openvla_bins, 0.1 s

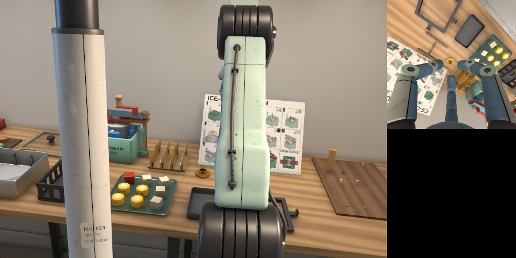R 119 -68 1056, -4 92 40, -100 -5 0, 29, tips 0 -25 146, 18 11 146, -18 11 146. Base. Camera 679, 5 -92 -39

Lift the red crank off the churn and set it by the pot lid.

128 128 128 128 128 128 60 128 128 128 128 128 128 128 128 128 129 133 127
